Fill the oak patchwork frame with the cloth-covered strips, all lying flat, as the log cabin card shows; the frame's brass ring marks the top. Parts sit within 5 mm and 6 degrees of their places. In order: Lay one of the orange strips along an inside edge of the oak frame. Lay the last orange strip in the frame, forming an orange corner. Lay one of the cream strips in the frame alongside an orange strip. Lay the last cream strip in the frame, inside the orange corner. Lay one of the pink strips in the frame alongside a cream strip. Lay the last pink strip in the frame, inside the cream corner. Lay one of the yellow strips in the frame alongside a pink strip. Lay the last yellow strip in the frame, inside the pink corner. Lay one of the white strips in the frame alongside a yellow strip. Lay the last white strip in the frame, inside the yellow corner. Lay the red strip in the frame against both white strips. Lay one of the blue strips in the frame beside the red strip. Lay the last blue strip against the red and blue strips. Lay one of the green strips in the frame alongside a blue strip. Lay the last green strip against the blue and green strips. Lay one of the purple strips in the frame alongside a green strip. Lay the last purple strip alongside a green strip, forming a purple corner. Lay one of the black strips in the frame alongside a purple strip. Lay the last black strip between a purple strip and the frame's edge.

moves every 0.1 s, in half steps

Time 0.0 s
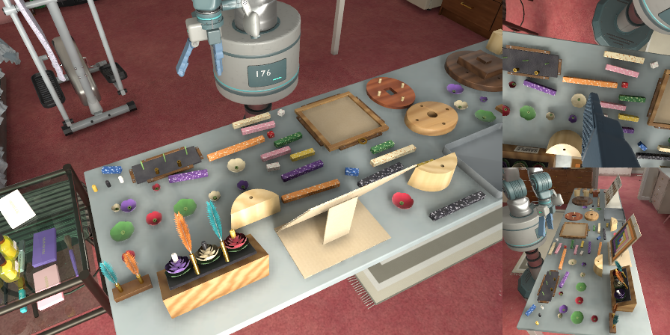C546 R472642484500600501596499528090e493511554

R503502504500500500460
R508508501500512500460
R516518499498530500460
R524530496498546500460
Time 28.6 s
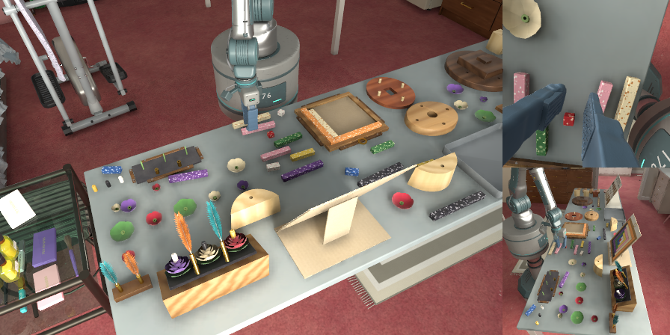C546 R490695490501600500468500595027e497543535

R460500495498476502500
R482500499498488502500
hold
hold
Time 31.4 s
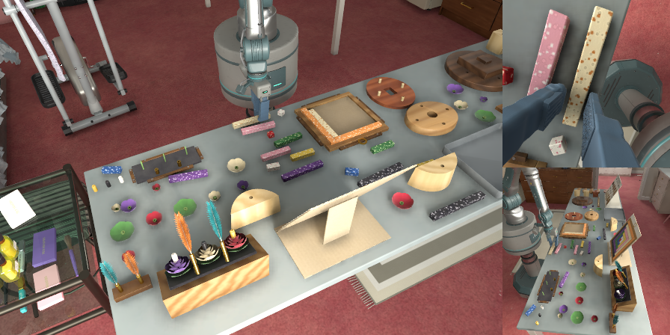C546 R499709517500600500461500592027e504552545

hold
R504506501
hold
R502502502500500500486
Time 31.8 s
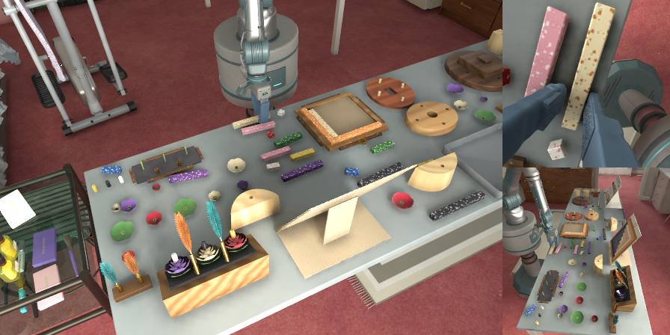C546 R500710517501600500461501592027e504553543

hold
hold
hold
hold
hold
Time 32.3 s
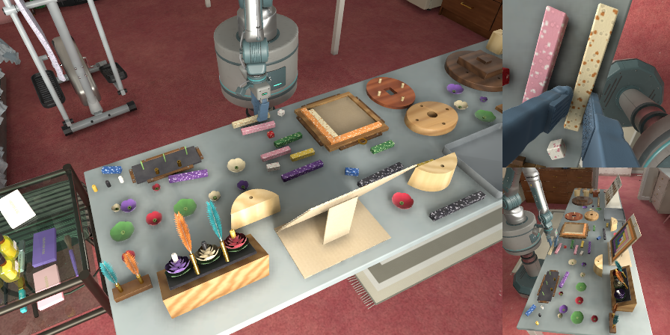C546 R499710518501600500461501592018e504553543

R508486501
R518460499
R542442496
R574444493
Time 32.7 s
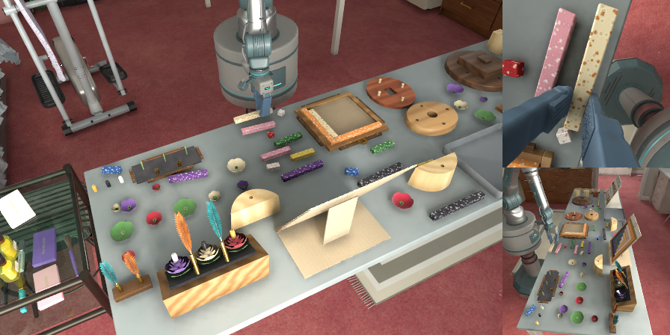C546 R503703517501600499461501592018e507548550

R599456488
R609470484500498500500
R611482486
R613494485
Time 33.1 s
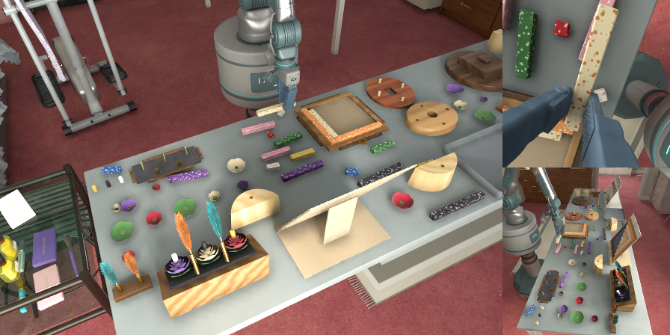C546 R524695514499600499460501592018e518546556

R613502485502500498500
R615504485502498498500
R615504485
R613504485
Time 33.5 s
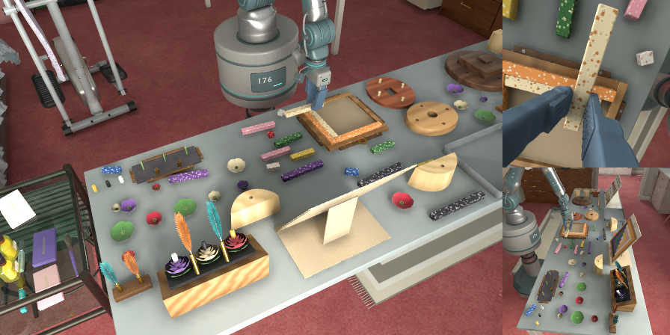C546 R547695511499600499459500591018e531549555

R613508485500498498500
R613510485
R609516486
R603524487
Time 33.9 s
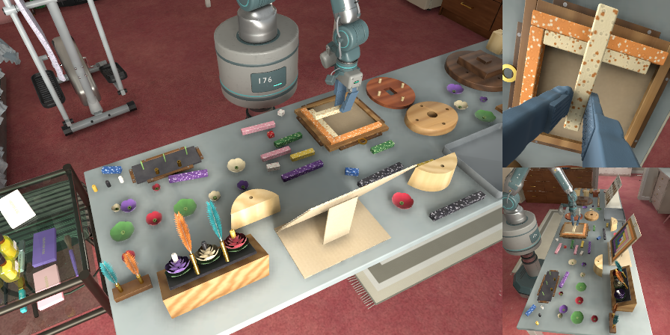C546 R570696508499600499458501591018e543555554

R587526488502498498500
R563522490
R536514495
R516508499
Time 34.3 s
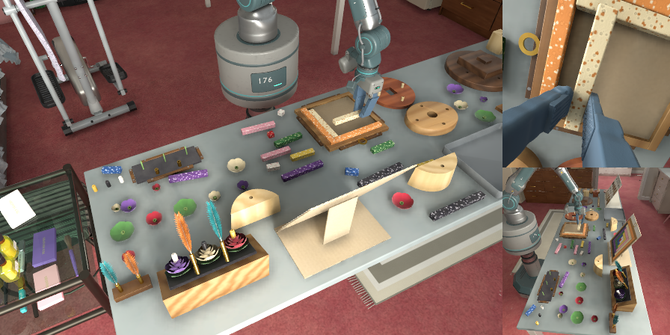C546 R584700506500600500458500591018e551561551

hold
hold
hold
R502514500
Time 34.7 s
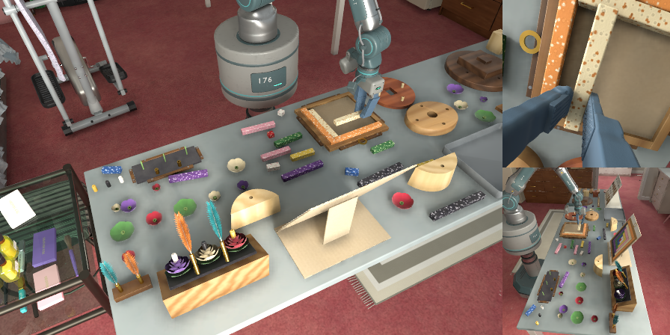C546 R584701506501600500458500591018e552561551

R502528500
R498538498
R493536497
R493524497
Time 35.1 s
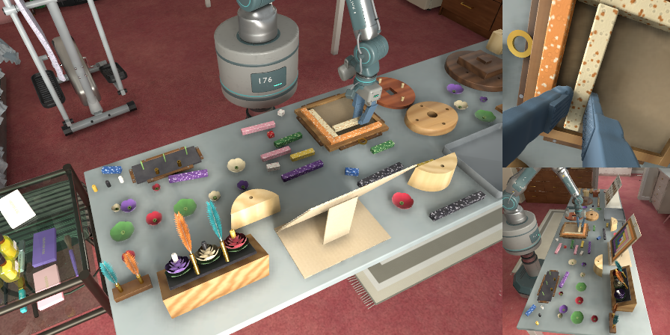C546 R583708505500600500458500591018e553565548

R498514500498502500510
R500506502498502500504
hold
hold
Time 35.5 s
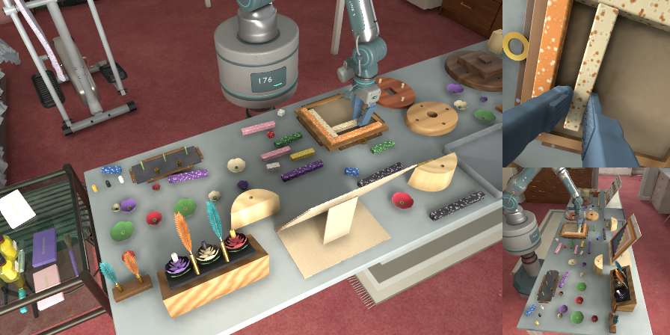C546 R583709505501600499458501591018e554566548

hold
hold
hold
R503500504
R498496502
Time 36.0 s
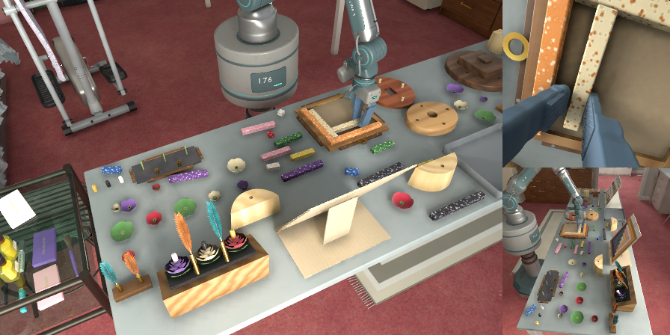C546 R583708505501600499458501591022e554566548

R476490492
R456488480
R470492471
R500498467
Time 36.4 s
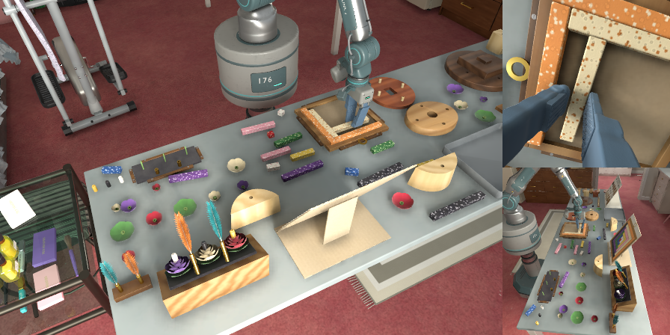C546 R577706501501600499458501591022e549564546

R515502473
R511502482
R506502491
R505502495
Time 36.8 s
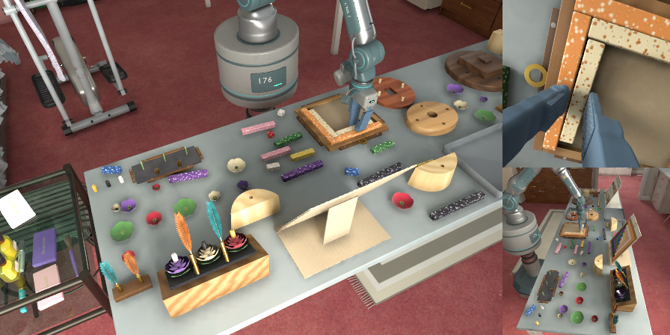C546 R579706497500600499458501591022e550566544

hold
hold
R501502506
R498498511
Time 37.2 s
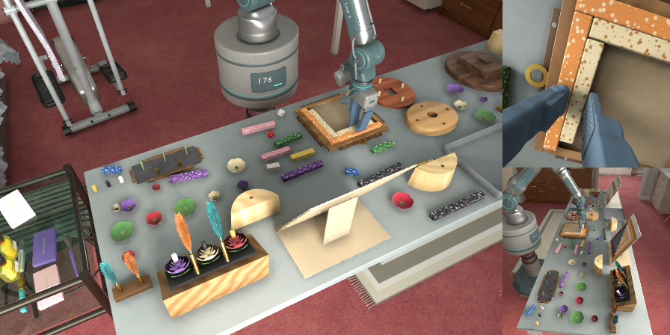C546 R579706497500600499458501591022e550566544

R498484511
R493470507500500500505
R467462506
R434464508500502502500
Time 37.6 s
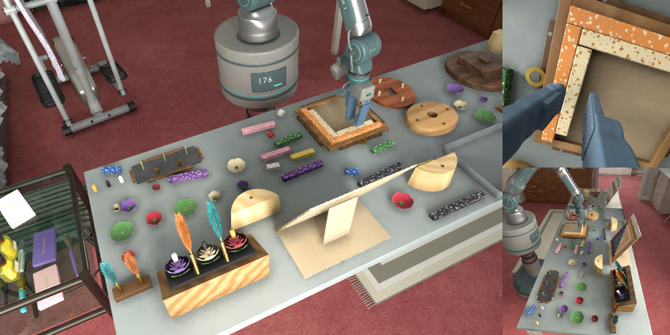C546 R576701498501600499458501591027e547561547

R408472509500504502500
R396482511
R390490510500504500500
R390498512500506502500
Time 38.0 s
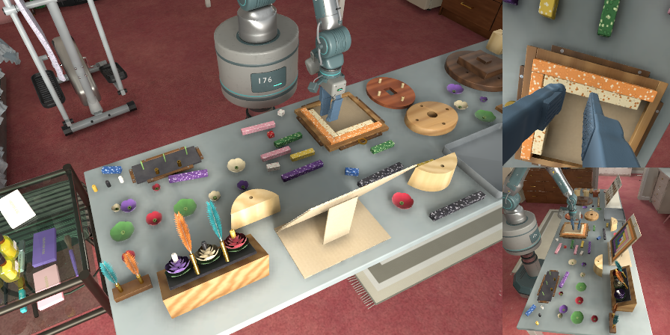C546 R551696500501600499461501592027e534554550

R390502512500506502500
R390502510500504502500
R390502510500504502500
R390502510501504504500
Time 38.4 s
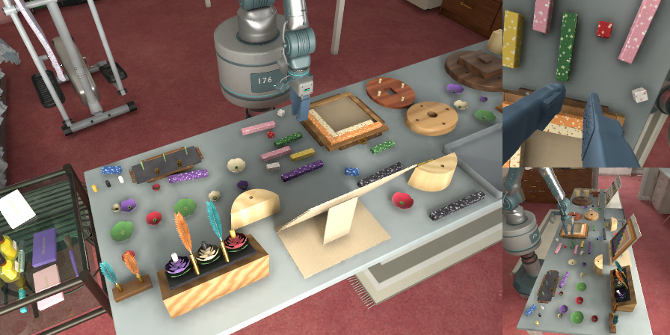C546 R528696501502600500464501593027e521550550

R390504510499504504500
R390506512498504502500
R394512511500506502500
R402516510
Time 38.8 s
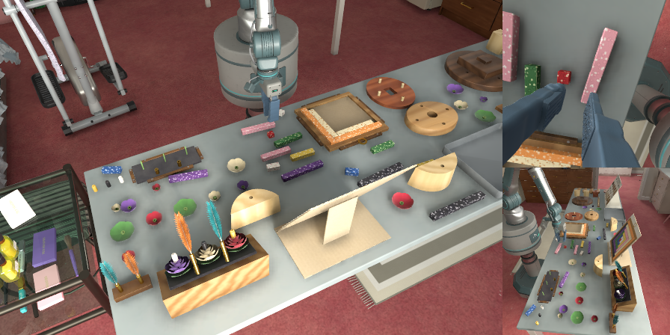C546 R506697503502600500467501595027e509549550

R426516507501504504500
R452510505
R478506502
hold
